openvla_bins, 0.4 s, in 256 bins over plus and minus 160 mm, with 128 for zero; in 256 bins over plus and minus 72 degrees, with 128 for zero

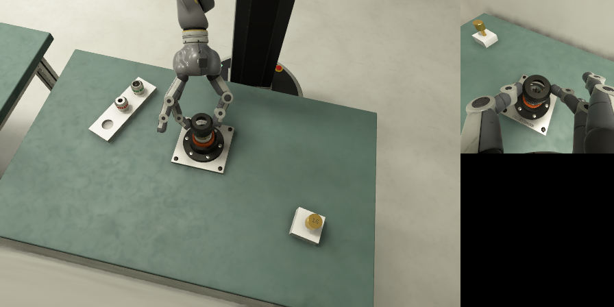R -73 -84 723, 4 96 28, -98 9 -17, 52, tips 0 -40 175, 30 95 176, 0 36 177, -30 95 176. Camera 765, 5 -40 -92

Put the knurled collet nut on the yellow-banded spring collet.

128 136 145 127 128 128 62 128 128 128 128 128 128 128 128 128 128 128 128
